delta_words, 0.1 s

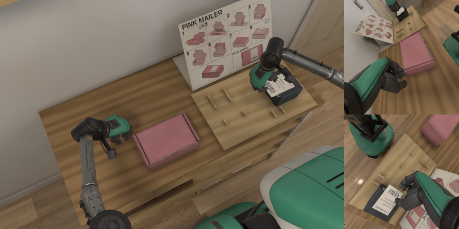R 385 1053 658, 57 77 30, -68 64 -35, 30, tips 15 25 125, 21 69 125, 4 69 126, -13 70 122, -28 72 110. L -164 1065 430, -4 100 -3, -75 -5 -66, 12, tips 15 -34 124, 21 -60 125, 4 -60 126, -13 -61 121, -27 -63 109. Base. Camera 2004, 1 90 44, 100 -1 0

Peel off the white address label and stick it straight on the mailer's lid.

R right 2 down 17 away 3 cw 1 open 1t500500500i500499500m500501499r500500500l500501500 L right 0 open 1t500501500i500500500m500499500r500500500l500500500 B500500500
